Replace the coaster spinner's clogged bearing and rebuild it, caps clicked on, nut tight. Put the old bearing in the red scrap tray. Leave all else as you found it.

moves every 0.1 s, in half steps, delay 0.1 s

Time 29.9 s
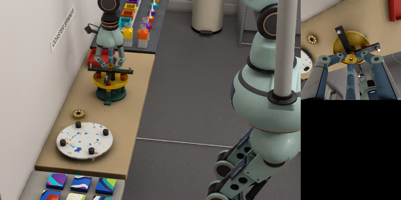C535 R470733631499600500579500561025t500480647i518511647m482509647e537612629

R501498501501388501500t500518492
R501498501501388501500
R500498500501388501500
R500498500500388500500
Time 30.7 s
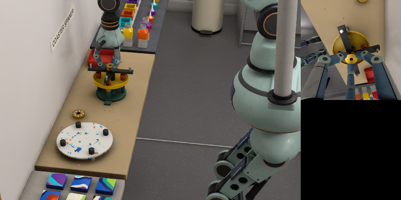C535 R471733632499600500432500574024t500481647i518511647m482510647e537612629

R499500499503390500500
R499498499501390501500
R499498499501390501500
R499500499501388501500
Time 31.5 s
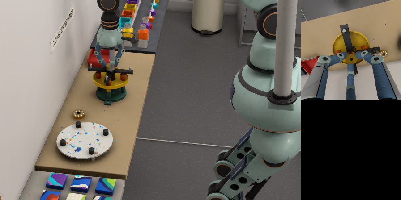C535 R470733632500600500432499426024t500481647i518511647m482510647e537612629

R500498497503390500500
R501500499503390500500
R501498499501388501500
R501498499500390500500
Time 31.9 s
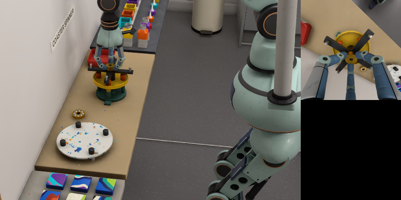C535 R470733632499600500508500400024t500481647i518511647m482510647e537612629

R501498499500390500500
R501498499501388501500m522490488
R503498500501388501500
R503498500503398500500
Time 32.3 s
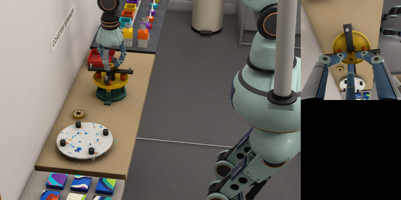C535 R470732632499600500579501438024t500481647i518511647m482510647e537612629

R503500500501436499500
R503498500500478500500
hold
hold
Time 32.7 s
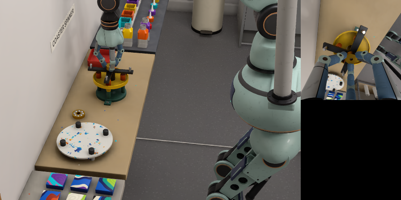C535 R470732631499600500596501473024t500481647i518511647m482510647e537612629

Rt500513494i486489492m517493492
R503500500500504500500t500505499i495496498m506497498
R503500500500514500500t500499500i501501500m499500500
R501500501499528499500t500497500i502502500m497502500
R501500501499560499500t500496499i504503499m496503499
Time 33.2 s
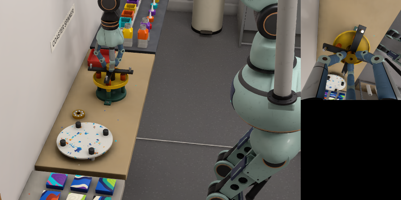C535 R470732631499600500594501467028t500478648i520511647m481510648e537612629

R501500501499592499500t500491498i507505499m493505499
R500500500499608499500i505503500m495503500
R500500500499608499500t500497499i502501500
R500500500500610500500t500501500
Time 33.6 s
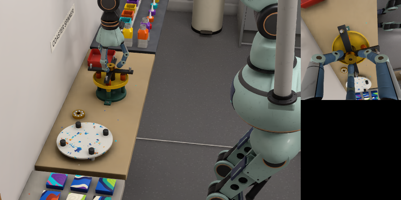C535 R470732632500600500553500415043t500470646i525515646m475514647e537612629

R500500500500610500500
R500500500497610500500m500500499
R500500500497610500500
R500500500499612499500
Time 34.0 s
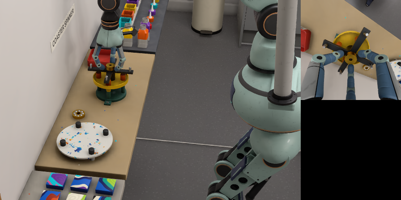C535 R470732632499600500475500403041t500471646i525515646m475514646e537612629

R499500499499610499500
R500500500500608500500
R500500500500608500500
R500500500497610500500
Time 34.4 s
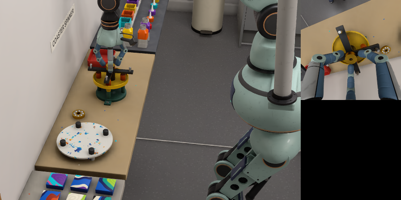C535 R470732632500600500412500453041t500471646i525515646m475514646e537612629

R500500500497610500500
R500500500499610499500
R500500500499608499500
R500500500500610500500
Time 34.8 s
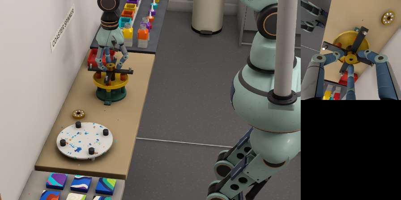C535 R470732632500600500405500532041t500471646i525515646m475514646e537612629

R500500500499610501500
R500500500499610501500
R500500500499612499500
R500500500499610499500
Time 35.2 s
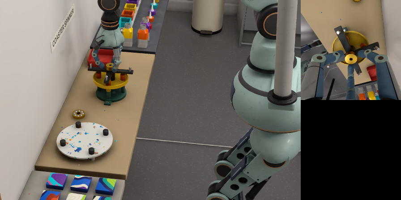C535 R470732632499600500458500591041t500471646i525515646m475514646e537612629

R500500500497610500500
R500500500499612501500
R500500500500608500500
R500500500499608499500
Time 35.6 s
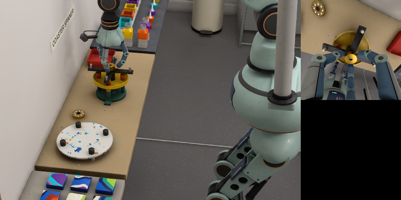C535 R470732632499600500538500593041t500471646i525515646m475514646e537612629

R500500500499610499500
R500500500499610499500
R500500500500602500500
R500500500500564500500
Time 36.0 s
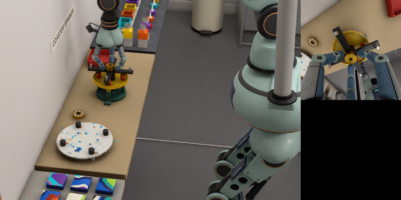C535 R470732632500600500593500537041t500471646i525515646m475514646e537612629

R501500499500524500500
R500500500
hold
Rt500505500i495497500m504498500
R500500500500498500500t500511500i490494500m509495500
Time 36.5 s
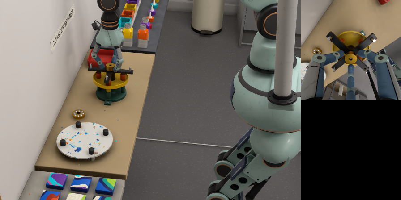C535 R470732632500600500598500518041t500471646i525515646m475514646e537612629

R500500500500496500500t500511500i490494500m509495500
R500500500500494500500t500502500i496497500m508495500
R501500499500486500500t500502499i498498499m501500500
R501500499500450500500t500508496i491494495m507496496
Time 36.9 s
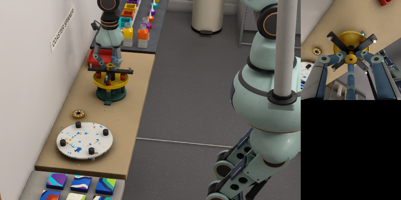C535 R470732632500600500598500520027t500478648i518511648m481511647e537612629

R500500500501410501500t500514494i484490491m513493492
R500500500501394501500t500514494m513493493
R501500499500390500500t500515494i483490491m515492492
R501500499501388499500t500516493i482488490m517491491
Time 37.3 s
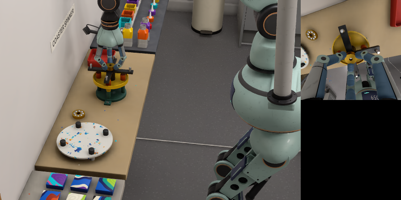C535 R470732632499600500572500569025t500479647i518511647m482510646e537612629

R501498501503388500500i481488489
R501498501501388501500
R501500501500390500500
R501498501500388500500
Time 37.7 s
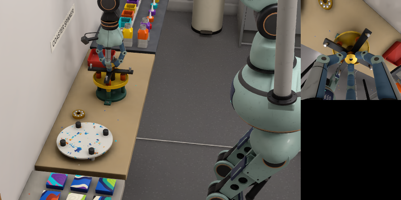C535 R470732631499600500499500600025t500480646i518510647m482510646e537612629

R500498500501392501500
R500500500501390501500
R500498500503388500500
R500498500503390500500
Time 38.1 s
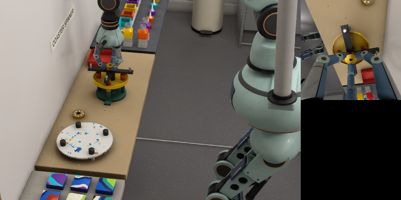C535 R470732631499600500425500566025t500480646i517511647m482510646e537612629

R500500500501390501500
R500498500500392500500
R500498500501390501500
R500500500501390501500i481487489m518490490
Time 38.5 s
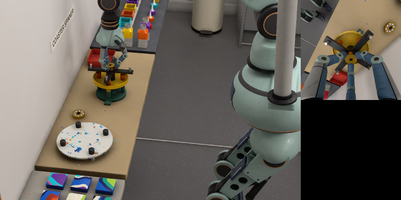C535 R470732632500600500401500490025t500480646i517511647m482510646e537612629

R500498500503388500500
R500498500503390500500
R500498500501390501500
R500498500500392500500
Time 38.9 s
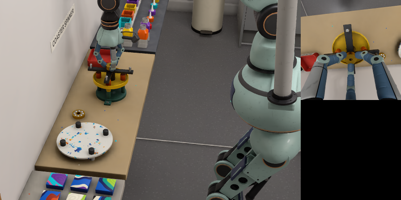C535 R470732632500600500440500420025t500480646i517510647m482510646e537612629

R500498500500390500500
R500498500501390501500
R500498500501390501500
R501498499501388501500
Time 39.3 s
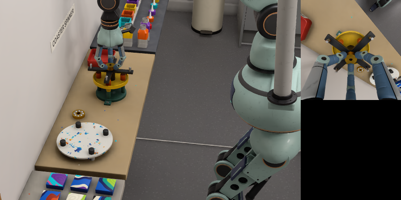C535 R470732632500600500518500402025t500480646i517510647m482510646e537612629

R501498499501392501500
R501498499503390500500
R501498499503398500500
R501498499500434500500
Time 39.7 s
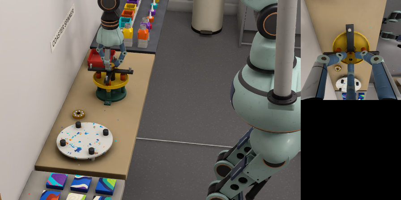C535 R470732632500600500584501446025t500479647i517510647m482510646e537612629

R501498499500476500500
R501500499500496500500
hold
hold
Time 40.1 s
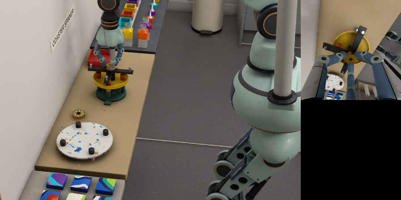C535 R470732632499600500596501473025t500479647i517510647m482510646e537612629

Rt500512495i486491493m513492493
R501498499500504500500t500504498i495497498m505497498
R501498499500514500500t500499500i501500500m499501500
R500500500499528499500t500497500i502502500m497502500
R500500500499560499500t500496500i503503500m495502500
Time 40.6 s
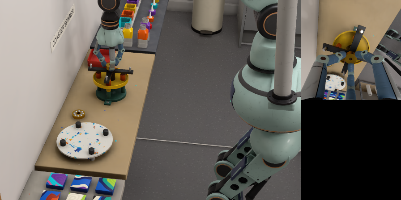C535 R470732632499600500594501467028t500477647i520510647m481511646e537612629

R500500500499590501500t500494499i506505499m493503500
R500500500499606501500m496502500
R500500500499608499500t500498500i503502500
R500500500499606499500
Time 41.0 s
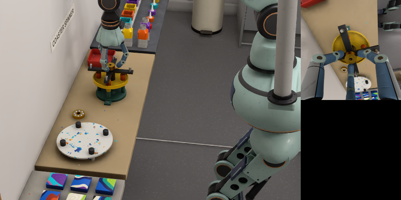C535 R470732632499600500553500415041t500471646i525514646m476514646e537612629

R500500500499606499500
R500500500497608500500
R500500500499608501500
R500500500499608499500
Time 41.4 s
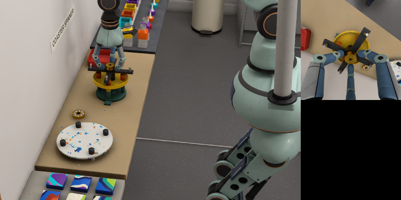C535 R470732632499600500477500403041t500472647i525514647m476514646e537612629

R500500500499608499500
R500500500499610499500
R500500500499608499500
R500500500500606500500
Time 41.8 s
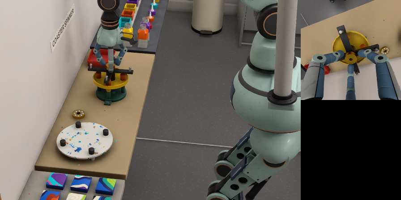C535 R470732632500600500413500450041t500472647i525514647m476514646e537612629

R500500500499606501500
R500500500497608500500
R500500500499608499500
R500500500499608499500
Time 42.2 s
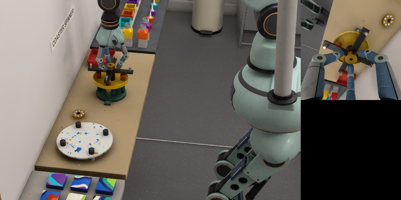C535 R470732632500600500404500527041t500472647i525514647m476514646e537612629

R500500500499608501500
R500500500499610501500
R500500500499606499500
R500500500499606499500
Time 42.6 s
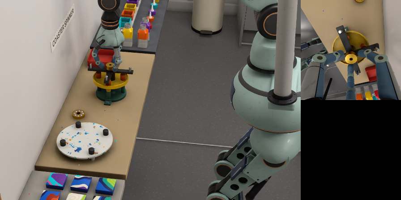C535 R470732632499600500453500588041t500472647i525514647m476514646e537612629

R500500500500606500500
R500500500500608500500
R500500500497610500500
R500500500497606500500
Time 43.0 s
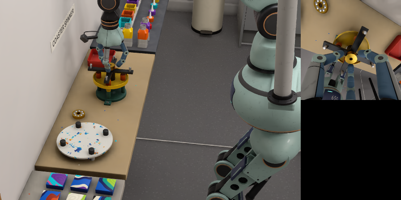C535 R470732632500600500531500595041t500472647i525514647m476514646e537612629

R500500500500606500500
R500500500500606500500
R500500500499602499500
R500500500499564499500
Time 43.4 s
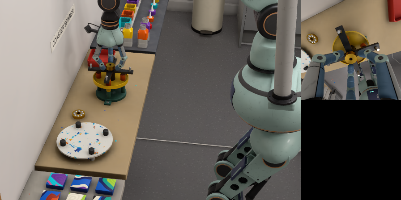C535 R470732632499600500589500545041t500472647i525514647m476514646e537612629

R500500500500524500500
hold
hold
R500500500500496500500t500506500i495497500m504498501
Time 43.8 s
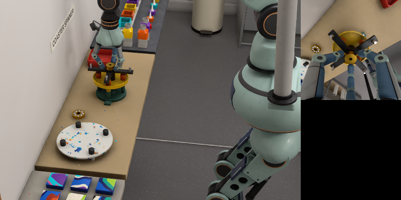C535 R470732632500600500596500527041t500472647i525514647m476514646e537612629

R500500500500494500500t500512500i489494500m510495501
R500500500500494500500t500512500i489494500m510495500
R500500500500486500500t500503499i496498498m504498498
R500500500500450500500t500507496i490494494m508495495
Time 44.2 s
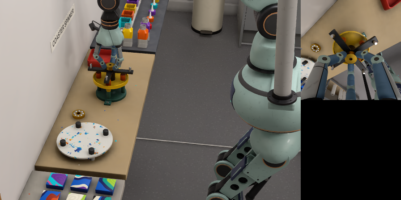C535 R470732632500600500595500531027t500479648i519511648m481511648e537612629

R501502499500412500500t500513492i484489489m516491490
R501500499501396501500t500510495i488491493m512494494
R501498499501392501500t500510495i488491493m512494494
R501498499503392500500t500512495i486490492m513492493
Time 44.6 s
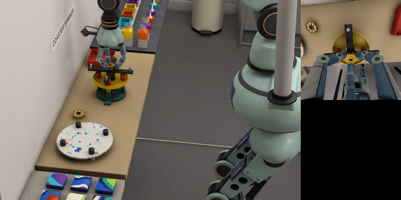C535 R470732632499600500558500581025t500479646i518511646m483510646e537612629

R500498500503392500500t500513494i484489491m515491492
R500498500500392500500t500514493i483488490m515490491
R500498500500390500500
R501498499501392501500
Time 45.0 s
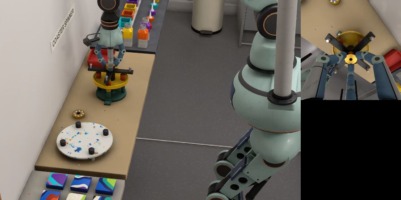C535 R470732632500600500481500598025t500480646i518511646m483510646e537612629

R501498499501392501500
R500498500503390500500
R500498500501390499500
R501496499500392500500
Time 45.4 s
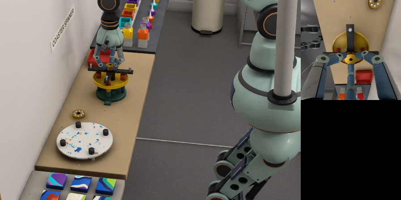C535 R470732632499600500416499554025t500480646i518511646m482510646e537612629

R500496500501390501500
R500498500501390501500
R500498500501392501500
R500496500503392500500
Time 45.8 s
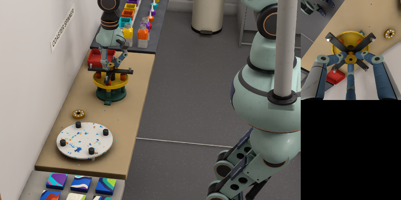C535 R470732632499600500403499475025t500480646i518511646m482510646e537612629

R500496500503392500500
R500496500500390500500
R501496501500392500500i484487491
R500496500501392501500
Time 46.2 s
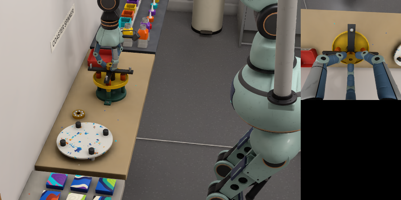C535 R470732632500600500451500413025t500480646i518511646m482510646e537612629

R500496500501390501500
R500496500501392501500
R500496500501392501500
R500494500501392501500
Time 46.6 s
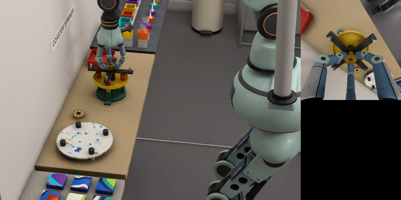C535 R470732632500600500529500404025t500480646i518511646m482510646e537612629

R500494500503390500500
R501498499503392500500
R501500499501398501500
R500500500500436500500
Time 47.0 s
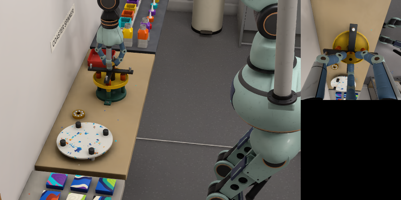C535 R470731631500600500590500455025t500479646i518510646m483510645e537612629

hold
R500500500500496500500t500512495i487489492m511492494
Rt500509496i489490493m509494496
hold
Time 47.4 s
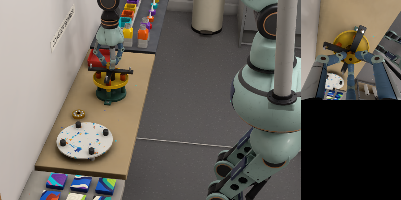C535 R470731631500600500596500473025t500479646i518510646m483510645e537612629

R500496500t500510496i489491494m508494496
R500482500
R501466499500502500500
R505460493500512500500
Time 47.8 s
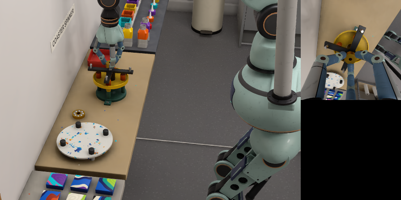C535 R470729631500600500596500473025t500479646i519509646m482510646e538611629

R509466489500520500500t500512495i488491493m509493495
R511476485500528500500t500513494i486490492m511492494
R512488481499534499500t500515493i485489491m513491493
R511498479499536499500i484489491m514491493
